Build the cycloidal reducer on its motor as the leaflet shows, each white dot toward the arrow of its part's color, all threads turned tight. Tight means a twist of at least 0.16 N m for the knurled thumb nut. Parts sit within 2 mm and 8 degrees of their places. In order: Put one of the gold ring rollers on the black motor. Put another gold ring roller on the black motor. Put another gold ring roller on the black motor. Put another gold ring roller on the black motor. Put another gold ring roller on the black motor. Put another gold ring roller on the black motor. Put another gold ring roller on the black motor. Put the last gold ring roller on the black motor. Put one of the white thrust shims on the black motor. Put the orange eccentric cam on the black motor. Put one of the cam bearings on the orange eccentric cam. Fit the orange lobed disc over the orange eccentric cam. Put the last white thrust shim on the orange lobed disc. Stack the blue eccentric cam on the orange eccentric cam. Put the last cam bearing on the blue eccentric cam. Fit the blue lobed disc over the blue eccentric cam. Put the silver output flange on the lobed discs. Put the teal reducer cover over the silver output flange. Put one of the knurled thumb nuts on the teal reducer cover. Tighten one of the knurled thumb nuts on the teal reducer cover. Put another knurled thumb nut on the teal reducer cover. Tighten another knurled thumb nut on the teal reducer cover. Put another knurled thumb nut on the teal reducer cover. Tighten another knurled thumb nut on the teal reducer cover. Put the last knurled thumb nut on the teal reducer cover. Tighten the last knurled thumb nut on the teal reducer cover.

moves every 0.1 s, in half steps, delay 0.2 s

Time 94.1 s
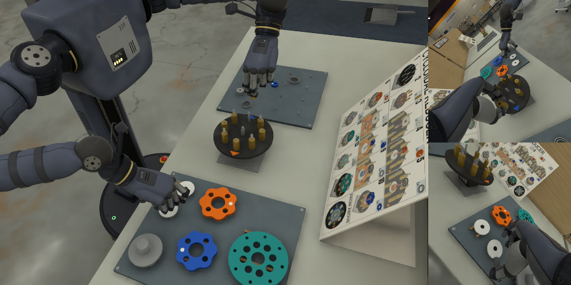C547 R455669360500600500600500490031t515515608i516579609m506543575r490540566l478539560e352615345 L511639420498600495532505595007t515465624i524443625m506444626r490457556l478458551e522613520

L501524501t501481493m499510495
L501510501
hold
hold
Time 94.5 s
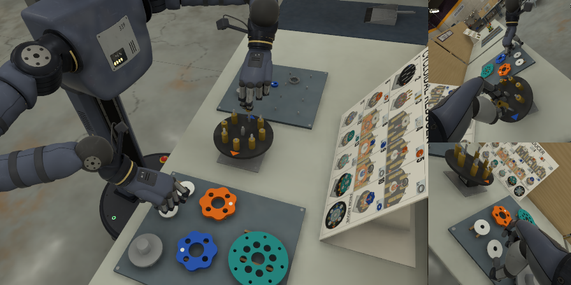C547 R455669361500600500600500490031t515515608i516579609m506543575r490540566l478539560e352615345 L509644418497600494527506596006t515464624i524443625m507444626r490457556l478458551e522615520

hold
hold
L499500501499500496500
L497500503498500491500e501490510
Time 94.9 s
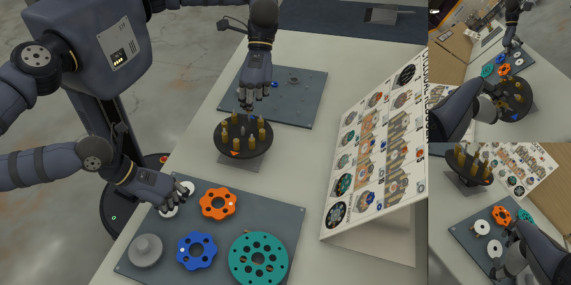C547 R455669360500600500600500490031t515515608i516579609m506543575r490540566l478539560e352615345 L509644418497600494527506596006t515464624i524443625m506444626r490457556l478458551e522615520

L497504503498500491500
L499508501
L500510500
L500512500
